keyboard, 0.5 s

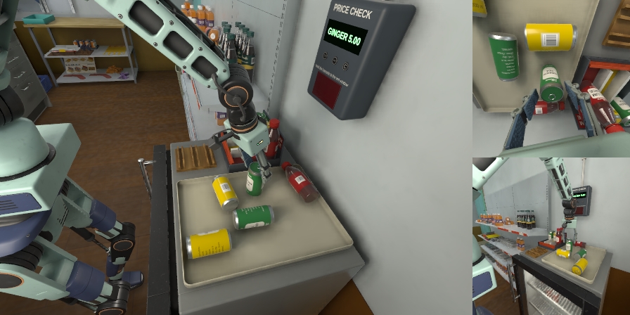R 83 431 470, 28 94 20, -59 0 81, 66. Base. Camera 536, 3 64 77, 100 -5 0

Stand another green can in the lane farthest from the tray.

> a1 f1 e1 x22
